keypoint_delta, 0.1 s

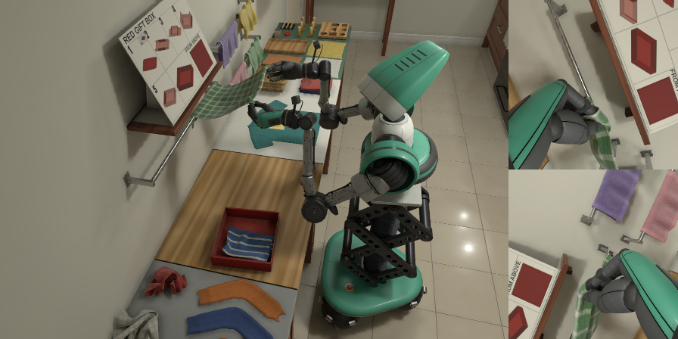R 16 758 1388, -87 -13 -47, -49 22 84, 0, tips 15 43 124, 22 51 126, 6 47 123, -13 47 122, -28 49 109. L -52 781 1192, -53 -12 84, 84 -24 49, 0, tips 14 -45 123, 23 -51 126, 4 -47 126, -13 -47 122, -28 -49 109. Base. Camera 1303, -4 68 73, 100 6 0

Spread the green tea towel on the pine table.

R511476498501497499501497499t506543473i496473486m499492496r500501500l500500500 L513470496503498502503497502t507461475i495526486m501513492r500500500l500500500 B500500500
